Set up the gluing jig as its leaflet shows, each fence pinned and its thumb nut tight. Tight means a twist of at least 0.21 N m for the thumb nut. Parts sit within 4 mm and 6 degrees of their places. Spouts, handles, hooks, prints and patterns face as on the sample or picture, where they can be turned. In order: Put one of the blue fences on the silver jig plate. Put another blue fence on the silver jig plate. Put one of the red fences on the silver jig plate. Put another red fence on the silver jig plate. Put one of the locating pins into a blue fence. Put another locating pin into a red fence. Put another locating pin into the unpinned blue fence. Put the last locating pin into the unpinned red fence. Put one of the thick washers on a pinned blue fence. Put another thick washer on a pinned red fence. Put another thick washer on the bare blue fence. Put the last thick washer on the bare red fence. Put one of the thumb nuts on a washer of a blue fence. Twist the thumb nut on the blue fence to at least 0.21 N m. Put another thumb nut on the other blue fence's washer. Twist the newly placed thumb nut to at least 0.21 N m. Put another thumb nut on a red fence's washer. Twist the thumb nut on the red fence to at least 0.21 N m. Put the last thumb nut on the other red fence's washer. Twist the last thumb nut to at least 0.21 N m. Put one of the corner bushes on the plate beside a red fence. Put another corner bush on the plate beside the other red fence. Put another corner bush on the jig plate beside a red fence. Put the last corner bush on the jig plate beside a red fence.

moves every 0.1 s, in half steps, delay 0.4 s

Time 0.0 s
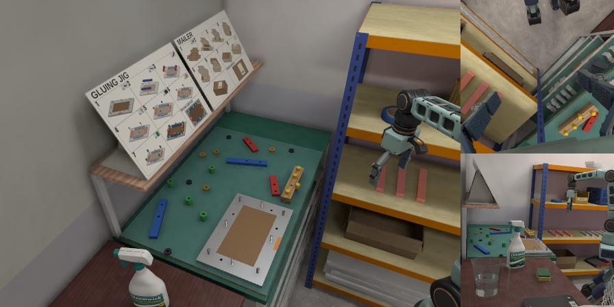C538 R625689456500600499416500445138e635609369

hold
R500494500
R500482500e500482500
R500466500e500464500
R500452500e500456500
R500450500e500458500
R500454500e500458500
R500458500e500458500
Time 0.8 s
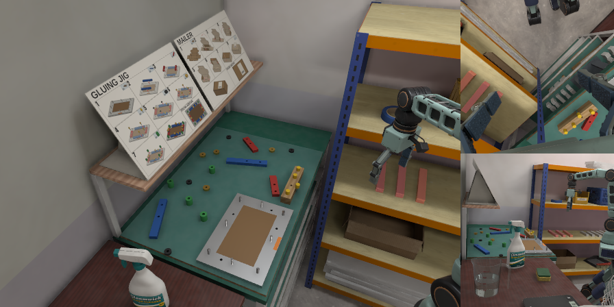C538 R625686456500600500416500445138e635608369

R500460500e500460500
R500464500e500460500
R500482500e501468502
Re501484502
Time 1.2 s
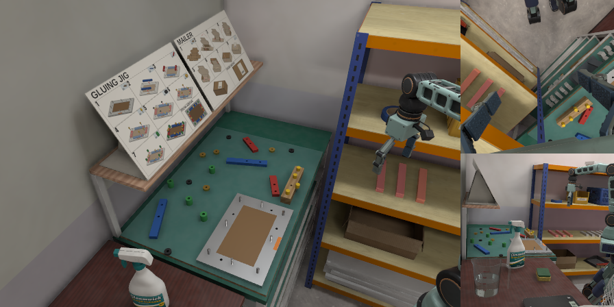C538 R625676456500600499416500445138e635599369

hold
R500498500
hold
hold
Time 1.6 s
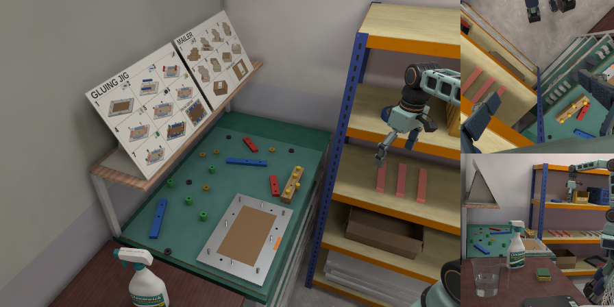C538 R625670456500600499416500445138e635591369

B502498503
B508494511
B516489522
B524483533
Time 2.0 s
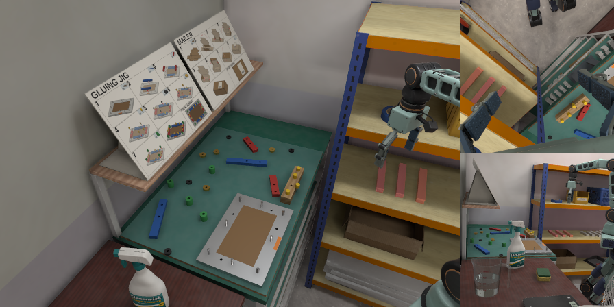C538 R625670456500600499417500445138e635590369

B530478543
B536474551
B541471558
B545468562
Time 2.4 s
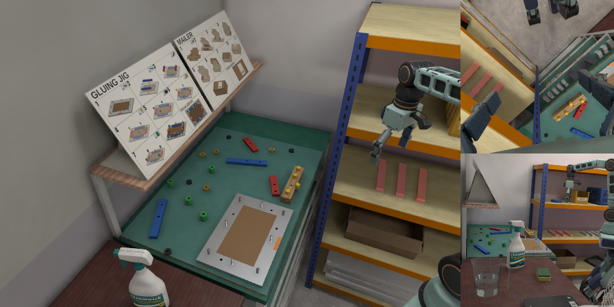C538 R621670461500600500419500441138e635590373

B547467565
B548467566
B546469564
B544470561
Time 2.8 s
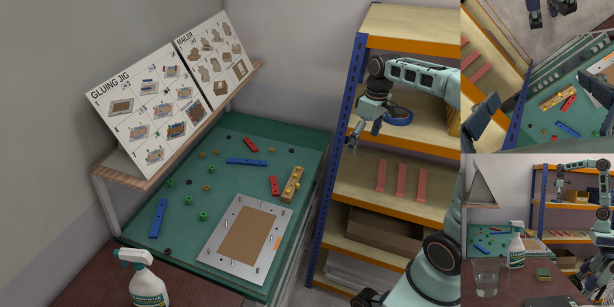C538 R604670476500600500429500429138e632590390

B540473555
B535475550
B528480541
B521484531
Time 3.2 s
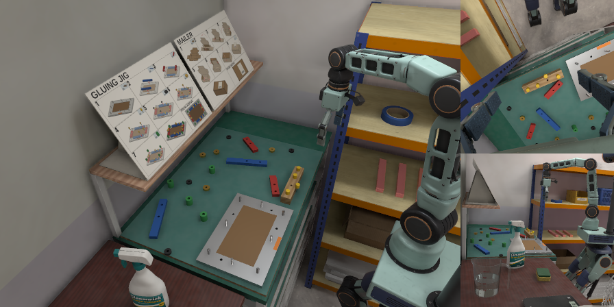C538 R579670491501600500445500417138e624590413

B514490520
B507495509
hold
hold
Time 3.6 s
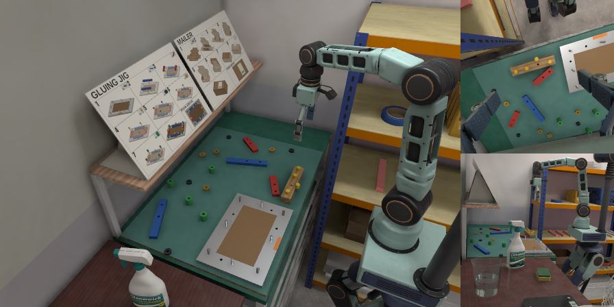C538 R560670498501600500457500410138e614590428

hold
hold
R490514511500498500460
R480528524500496500460
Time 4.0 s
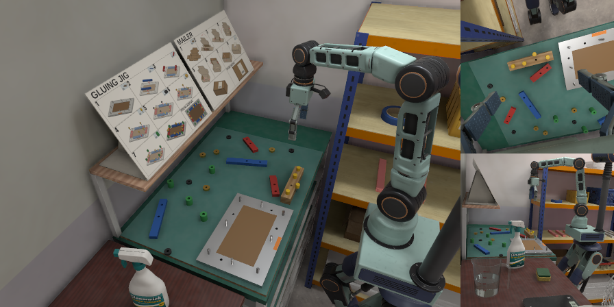C538 R556670499501600500459500409138e612590432

R465548539500494500460
R456562550500494500460
R447572558500492500460
R445578563501490502460
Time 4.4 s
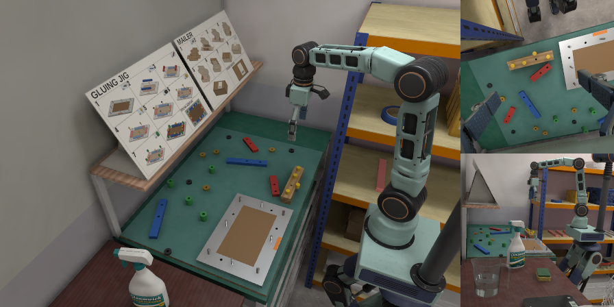C538 R555672501500600500460500408135e611590432

R446576562503490501460
R445578563503490501473
R442578562503490501500
R443578564501490502500
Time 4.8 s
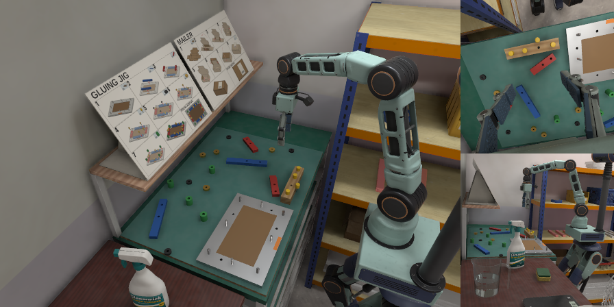C538 R545686512501600499465499406082e600595443

R443576564501490502500
R443576564503492501500
R444576561503492503500
R446576561502490504500
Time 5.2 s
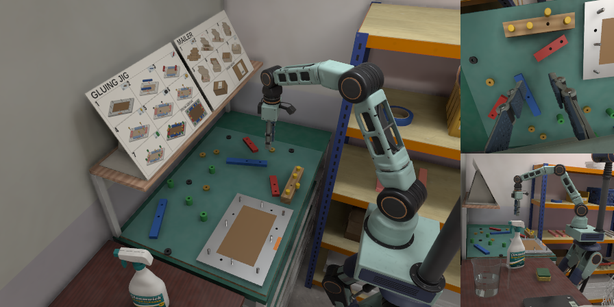C538 R533703525501600499473500404048e586604458

R450572556501490502500
R455566548503492501500
R469550533
R482532519
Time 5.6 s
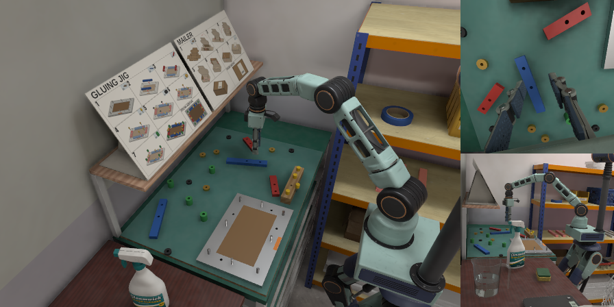C538 R521720538501600499479499402048e575621472

R492514508
hold
hold
hold
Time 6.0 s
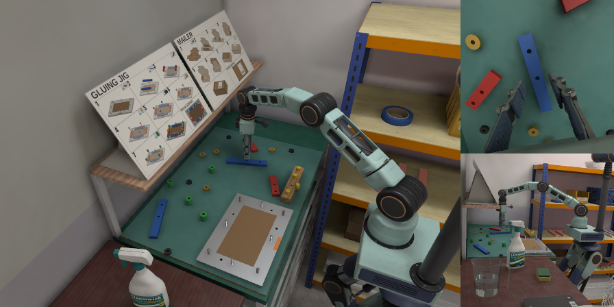C538 R513733547501600499484500401048e567639482

hold
R499514498
R499528498
R499542498
